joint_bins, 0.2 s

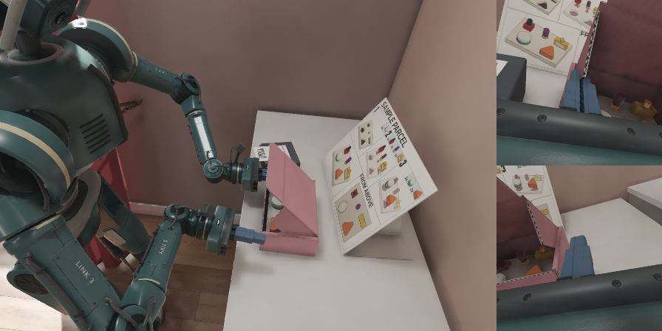R joints 35 28 -88 109 -47 -92 -83, 466 -102 108, 98 -18 -11, -18 -98 -1, 0. L joints 46 38 -96 95 -54 -68 -58, 548 145 90, 100 -9 1, -9 -99 5, 2. Torso joints 437. Base. Camera 390 -603 764, 5 76 -65, 100 -3 5

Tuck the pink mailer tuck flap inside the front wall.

141 145 146 146 177 142 109 0 128 128 128 128 128 128 128 1 128 128 128 128
